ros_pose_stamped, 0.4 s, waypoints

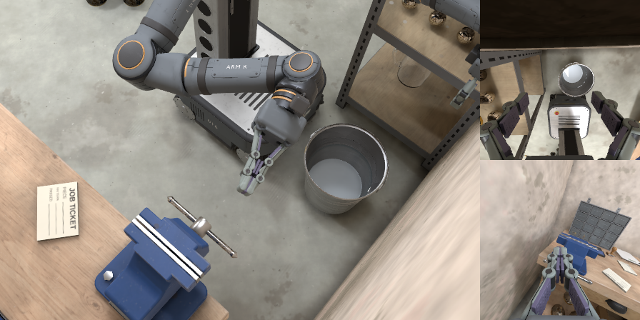R 450 -571 1020, 26 -96 -5, -92 -27 30, 0. L 623 75 714, 0 0 -100, 0 -100 0, 106. Camera 631 -816 1795, -26 32 -91, 75 66 2
right_pose: {position: {x: 0.4504, y: -0.5713, z: 1.0203}, orientation: {x: 0.636, y: -0.349, z: 0.479, w: 0.495}}
right_gripper: {position: 0.0000}
left_pose: {position: {x: 0.6231, y: 0.0748, z: 0.7143}, orientation: {x: -1.000, y: 0.000, z: 0.001, w: 0.001}}
left_gripper: {position: 0.1060}

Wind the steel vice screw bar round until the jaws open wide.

right_pose: {position: {x: 0.4380, y: -0.5895, z: 0.9990}, orientation: {x: 0.464, y: -0.438, z: 0.508, w: 0.580}}
left_pose: {position: {x: 0.6232, y: 0.0752, z: 0.7141}, orientation: {x: -1.000, y: 0.000, z: 0.001, w: 0.001}}
